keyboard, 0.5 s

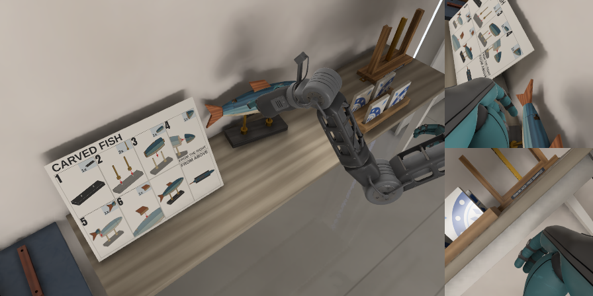R 775 996 938, -97 22 -11, -12 -3 99, 51, tips 15 14 124, 21 79 126, 4 80 125, -13 80 121. L 122 651 781, -6 52 85, 85 -42 32, 44, tips 15 -7 120, 15 -88 121, 6 -43 74, -10 -40 66. Base. Camera 1716, 0 75 66, 100 0 0

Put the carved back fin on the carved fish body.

esc
